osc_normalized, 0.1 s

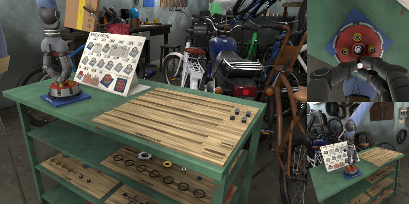R 712 150 109, 1 1 -100, 9 -100 0, 2, tips 0 -12 176, 15 15 177, -15 10 177. Base. Camera -171 -511 403, 90 24 -37, 25 -97 0

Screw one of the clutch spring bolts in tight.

[0.006, -0.003, -0.006, 0.004, 0.003, -0.313, 1.00, 0.000, 0.000, 0.000, 0.000, 0.000, 0.000, 0.000, 0.000, 0.000, 0.000, 0.000, 0.000]
